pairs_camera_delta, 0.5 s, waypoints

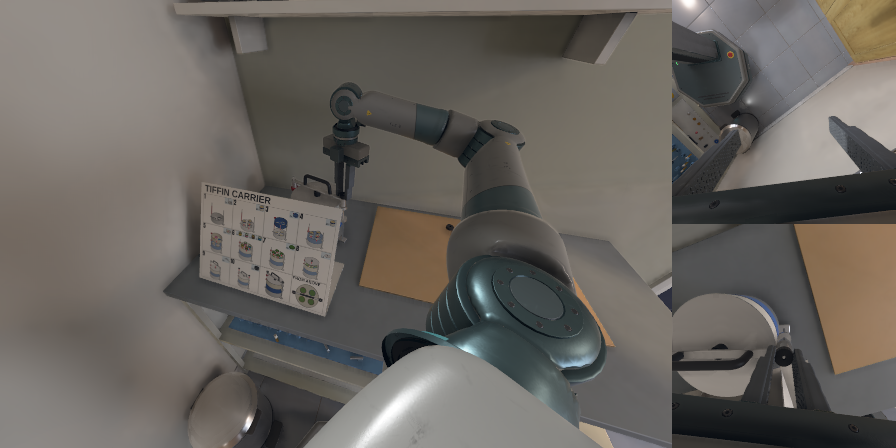R 24 -95 700, -1 75 66, 73 45 -51, 25. L -497 443 -101, 0 75 66, -71 46 -53, 128. Base. Head -45 41. Camera 1460, 0 -75 -66

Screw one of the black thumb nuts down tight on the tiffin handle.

R: position x=+1 y=+1 z=-1 rotation rx=-0.5 ry=+31.9 rz=+27.9 grip=-1 | L: position x=+0 y=+0 z=+0 rotation rx=+0.1 ry=+0.0 rz=+0.0 | base forward=+0 left=+0 turn_left=+0.0
